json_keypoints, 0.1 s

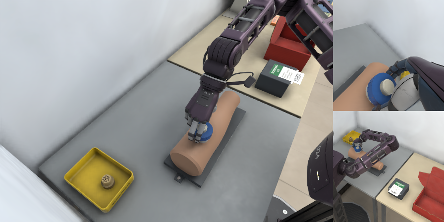R 394 -2 915, 0 -1 -100, 11 99 -1, 63, tips 12 2 104, 20 77 105, 5 77 105, -8 34 56, -18 33 50. Camera 338 332 1368, 28 -59 -76, -90 -43 0
{"arm": {"points": [393.7, -1.4, 1034.8, 389.0, -43.2, 915.0, 398.5, 38.9, 914.5], "thumb": [12.3, 1.7, 104.3], "index": [19.8, 77.0, 105.2], "middle": [5.0, 76.8, 105.2], "ring": [-8.1, 33.9, 55.5], "little": [-18.1, 32.6, 49.7]}}

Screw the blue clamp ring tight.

{"arm": {"points": [392.9, -2.5, 1034.3, 395.1, -37.8, 914.2, 391.5, 33.5, 914.3], "thumb": [12.3, 7.7, 104.3], "index": [19.8, 71.0, 105.2], "middle": [5.0, 71.8, 105.2], "ring": [-8.2, 34.0, 55.0], "little": [-17.9, 32.6, 49.1]}}
